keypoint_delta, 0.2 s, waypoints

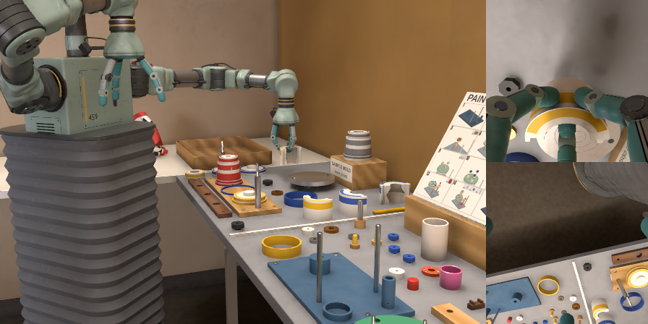R -277 103 1236, 0 100 0, 46 0 89, 142, tips 0 -82 147, 71 41 147, -71 41 147. L 151 353 1869, 0 100 0, 54 0 84, 19, tips 0 17 146, 15 -9 146, -16 -9 147. Base. Camera 473, 0 21 98, 100 2 0

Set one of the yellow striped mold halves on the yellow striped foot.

R500500500500500500500500500i500500500 L475486419499500480500500521t500491496i488505494m514509492 B500500500
